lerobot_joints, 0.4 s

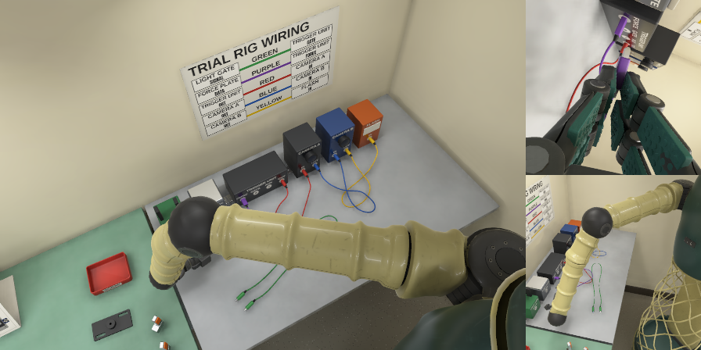R joints 94 -9 -2 72 127 86 -114, 698 -339 83, -41 -88 -24, -2 -25 97, 8. Torso joints 829. Base. Camera 300 115 1264, 25 -49 -83, -93 -35 -7
{"j1.pos": 93.5, "j2.pos": -8.5, "j3.pos": -2.2, "j4.pos": 72.4, "j5.pos": 127.0, "j6.pos": 86.5, "j7.pos": -113.9, "grip.pos": 7, "t1.pos": 829.2, "forward.pos": 0.0, "left.pos": 0.0, "turn_left.pos": 0.0}

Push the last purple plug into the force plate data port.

{"j1.pos": 86.2, "j2.pos": -6.6, "j3.pos": -3.4, "j4.pos": 58.6, "j5.pos": 130.7, "j6.pos": 94.1, "j7.pos": -111.4, "grip.pos": 0, "t1.pos": 829.4, "forward.pos": 0.0, "left.pos": 0.0, "turn_left.pos": 0.0}
